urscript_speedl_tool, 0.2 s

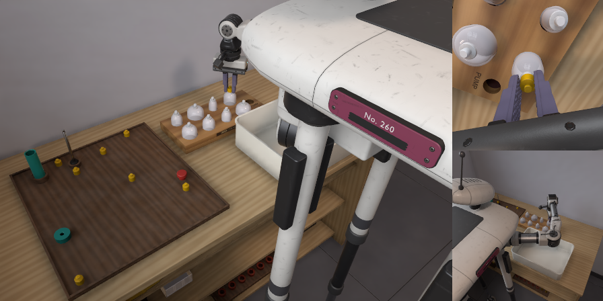R 21 674 1144, 0 100 0, -97 0 26, 17. Base. Camera 1528, 1 64 77, 100 -1 0

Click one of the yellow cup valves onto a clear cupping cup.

speedl(in_tool([0.000, 0.000, 0.031, 0.00, 0.00, 0.00]), a=5)
rq_move(235)
set_base([0.000, 0.000, 0.00])
